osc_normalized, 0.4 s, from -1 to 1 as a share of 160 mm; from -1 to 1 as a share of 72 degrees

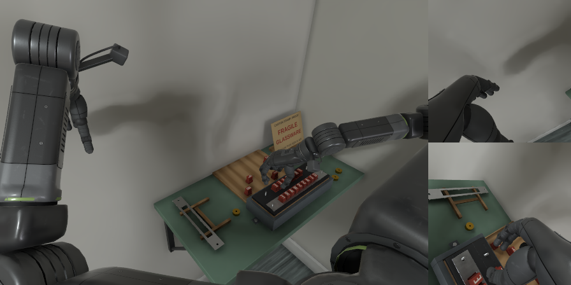R 397 -188 130, 6 2 -100, 88 47 6, 36, tips 15 21 124, 24 73 125, 7 73 125, -10 40 66, -22 39 60. L 556 287 414, 0 0 -100, -100 0 0, 96, tips 15 12 123, 21 -106 124, 4 -106 125, -13 -107 122, -28 -104 102. Base. Camera 18 349 704, 66 -51 -56, -61 -79 0

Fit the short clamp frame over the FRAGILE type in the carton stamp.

[0.253, 0.630, -0.027, -0.005, 0.011, 0.372, 0.24, 0.000, 0.000, 0.000, 0.000, 0.000, 0.000, 0.000, 0.000, 0.000, 0.000, 0.000, 0.000, 0.000, 0.000, 0.000, 0.002, 0.001, -0.001, 0.000, 0.000, 0.000, -1.00, 0.000, 0.000, 0.000, 0.000, 0.000, 0.000, 0.000, 0.000, 0.000, 0.000, 0.000, 0.000, 0.000, 0.000, 0.000, 0.000, 0.000, 0.000]
